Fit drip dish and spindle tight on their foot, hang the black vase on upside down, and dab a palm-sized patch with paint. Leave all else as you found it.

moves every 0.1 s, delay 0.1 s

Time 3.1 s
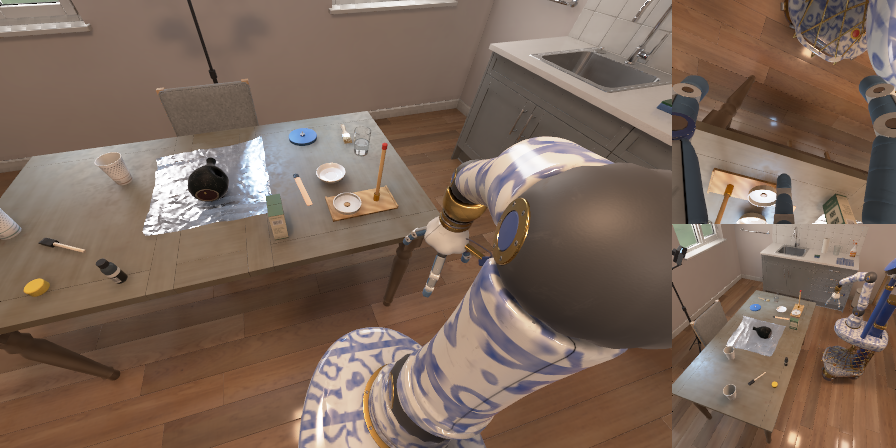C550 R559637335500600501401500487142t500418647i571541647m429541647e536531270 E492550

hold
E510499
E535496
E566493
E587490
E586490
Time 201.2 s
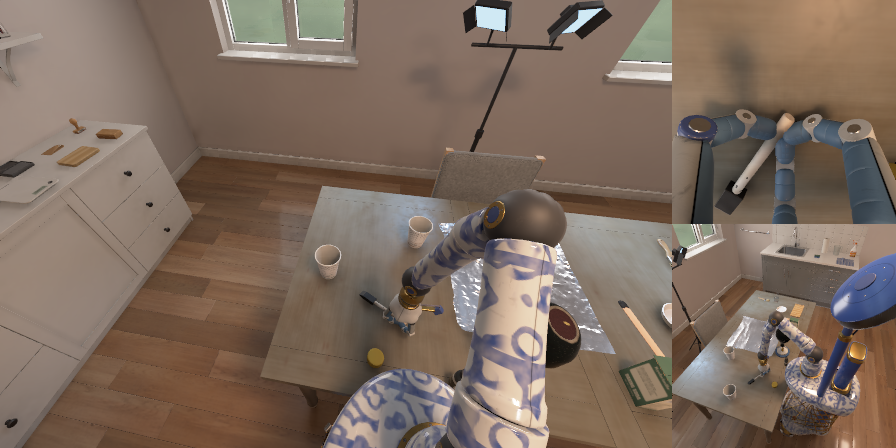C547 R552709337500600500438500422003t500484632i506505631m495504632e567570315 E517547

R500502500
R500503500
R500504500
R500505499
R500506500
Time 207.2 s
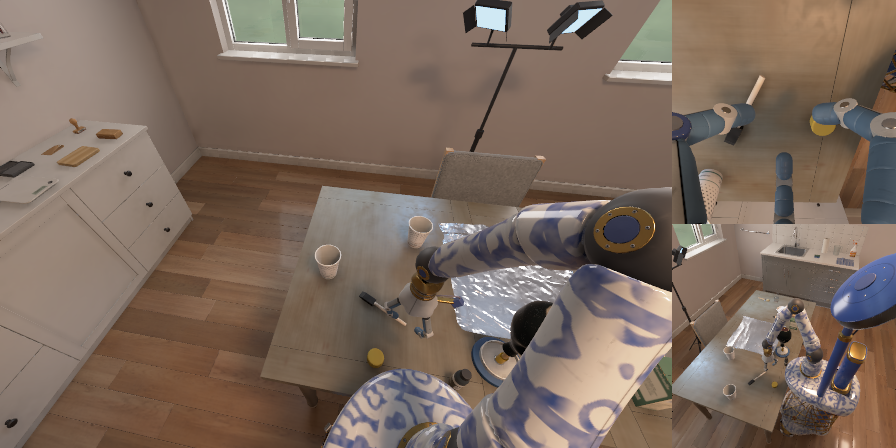C547 R551677327500600500437500422059t500462639i532519639m468519640e571546287 E517547

done
